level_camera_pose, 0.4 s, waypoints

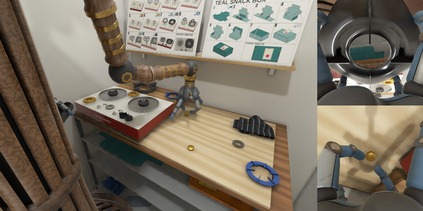R 180 518 894, 0 100 -1, -65 0 76, 42, tips 0 -31 162, 144 0 160, 0 30 163, -146 0 157. L -562 418 666, 12 98 13, -99 12 -5, 195, tips 0 126 167, 127 0 167, 0 -127 168, -127 0 167. Base. Camera 1362, -1 47 88, 100 1 0
R545630473500600499435500576042t500500500i500500500m500500500r500500500 L360604417512598513401512495195t500500500i500500500m500500500r500500500 B500500500

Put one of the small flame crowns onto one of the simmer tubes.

R545634474500600501434499575042i503500497r500501500 L360604416t494458511i433499513m501566513r563500512
